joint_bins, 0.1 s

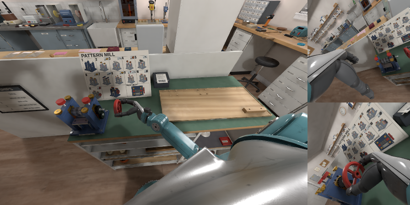R joints 3 9 -18 112 28 -23 78, 504 -51 973, 42 91 0, 89 -41 -17, 84, tips 14 -1 125, 24 98 125, 6 98 125. L joints 120 48 -57 109 89 -115 59, 413 230 1323, 0 0 -100, -100 0 0, 96, tips 15 12 123, 21 -106 124, 4 -106 125. Torso joints 328. Base. Head -30 48. Camera 129 -40 1383, 58 -33 -74, -50 -87 0

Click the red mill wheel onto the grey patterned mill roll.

131 121 127 123 124 127 127 183 128 128 128 128 128 128 128 128 128 128 128 128 128 128 128 128 255 128 128 128 128 128 128 128 128 128 128 128 128 128 128 128
